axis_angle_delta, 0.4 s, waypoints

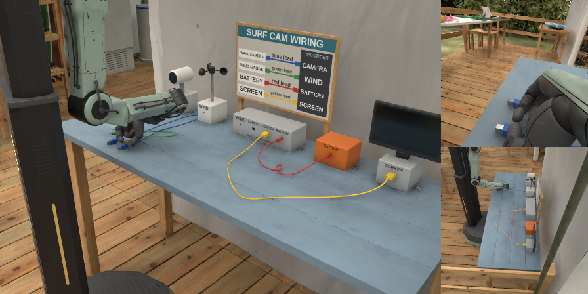R 179 204 815, -51 -3 -86, -28 95 14, 0, tips 24 46 127, 25 69 131, 8 52 85, -13 49 78. Base. Camera -219 -1259 1491, 43 80 -42, 88 -48 0

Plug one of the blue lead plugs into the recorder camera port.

position: -0.1 0.1 -0.5; rotation: -0.96 -0.29 0.00 15.6; gripper: 0.3; thumb: -0.2 -0.6 0.3; index: 0.0 0.1 0.0; middle: 0.0 0.0 0.4; ring: 0.0 0.0 0.2
base: 0.0 0.0 0.1
